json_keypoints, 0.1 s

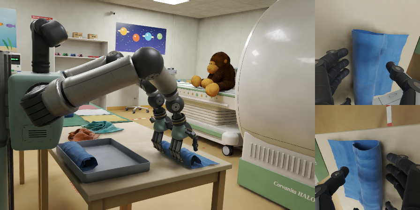R 646 -118 858, 35 8 -93, -91 -19 -36, 74, tips 0 -47 145, 23 45 147, 0 45 147, -23 45 146. L 614 21 855, 34 8 -94, 91 20 35, 74, tips 0 47 145, 23 -45 146, 0 -45 147, -23 -45 147. Base. Camera 109 -1158 1233, 34 93 -15, 94 -34 5
{"right": {"points": [603.3, -127.9, 969.6, 688.3, -109.0, 874.6, 602.9, -127.2, 840.8], "thumb": [0.0, -46.5, 144.8], "index": [23.0, 44.9, 146.7], "middle": [0.0, 44.9, 146.9], "ring": [-23.0, 45.0, 146.4]}, "left": {"points": [572.5, 12.3, 967.7, 656.7, 30.7, 872.0, 571.0, 12.1, 838.9], "thumb": [0.0, 46.5, 145.0], "index": [23.0, -45.3, 146.4], "middle": [0.0, -45.0, 146.6], "ring": [-23.0, -44.7, 147.0]}, "base": [0.0, 0.0, 0.000]}

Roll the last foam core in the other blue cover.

{"right": {"points": [604.1, -127.5, 959.1, 688.5, -108.8, 863.5, 602.3, -127.2, 830.2], "thumb": [0.0, -46.6, 144.7], "index": [23.0, 45.1, 146.7], "middle": [0.0, 45.0, 146.9], "ring": [-23.0, 45.2, 146.4]}, "left": {"points": [573.3, 12.8, 957.2, 656.7, 31.4, 860.5, 569.8, 12.6, 828.2], "thumb": [0.0, 46.9, 145.0], "index": [23.0, -45.4, 146.4], "middle": [0.0, -45.1, 146.6], "ring": [-23.0, -45.0, 147.0]}, "base": [0.1, 0.0, 0.000]}
